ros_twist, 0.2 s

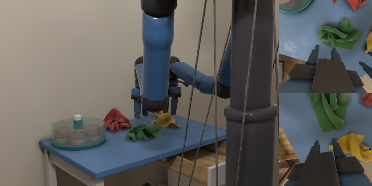R 507 -158 920, 0 10 -100, 100 8 1, 44. L 481 21 940, 8 2 -100, 25 -97 0, 43. Base. Camera -984 1012 1401, 81 -55 -20, -56 -83 -3

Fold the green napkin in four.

right_twist: {linear: {x: -0.013, y: -0.068, z: -0.017}, angular: {x: -0.22, y: 0.01, z: 0.35}}
right_gripper: {position: 0.044}
left_twist: {linear: {x: -0.020, y: -0.063, z: -0.080}, angular: {x: -0.06, y: 0.13, z: 0.00}}
left_gripper: {position: 0.043}
cmd_vel: {linear: {x: 0.000, y: 0.000}, angular: {z: 0.00}}
